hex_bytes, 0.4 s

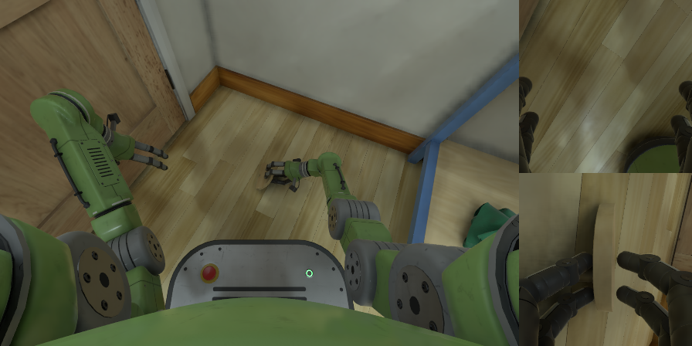R 46 853 441, -78 60 16, -59 -80 12, 20, tips 18 -18 146, 18 18 146, -18 18 146, -18 -18 146. L -353 587 338, 9 99 12, 99 -10 9, 126, tips 18 74 147, 18 -74 147, -18 -74 147, -18 74 147. Base. Head 0 62. Camera 890, 0 88 47, 100 0 0

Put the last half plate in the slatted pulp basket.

800800800800800800FFF8008208038007E48028007E380380081C803800800800800800800000800800800800800800800800800800800800800800800800800
